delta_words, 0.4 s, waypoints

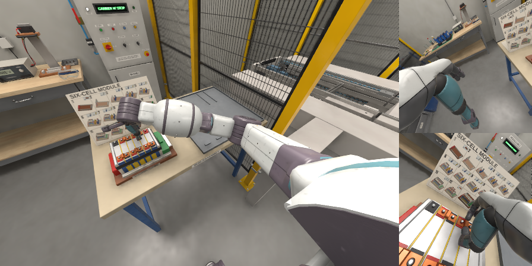R -323 505 480, 0 100 4, -53 -3 85, 11, tips 25 35 133, 26 78 135, 9 56 78. L -626 288 -7, 0 100 1, 74 0 -67, 119, tips 21 14 152, 30 -130 154, 6 -130 154. Base. Head -28 46. Camera 617, 0 72 70, 100 0 0

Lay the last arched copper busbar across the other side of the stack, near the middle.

R right 0 tipaway 0 open 8t499496500i499508500m500499512 L down 1 cw 1t500500500m500500500 B501500500
